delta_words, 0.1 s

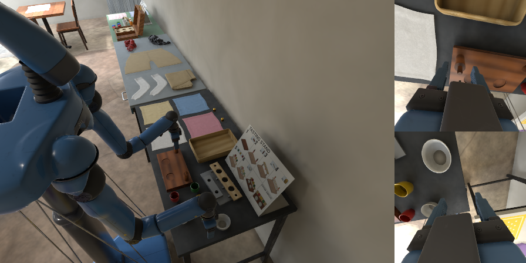R 13 1057 491, 0 100 0, 31 0 -95, 70. L -175 1086 1056, 0 100 0, 31 0 -95, 56. Base. Camera 2015, -2 68 73, 100 3 0

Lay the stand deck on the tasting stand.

R right 0 tipaway 0 L up 20 tipaway 0
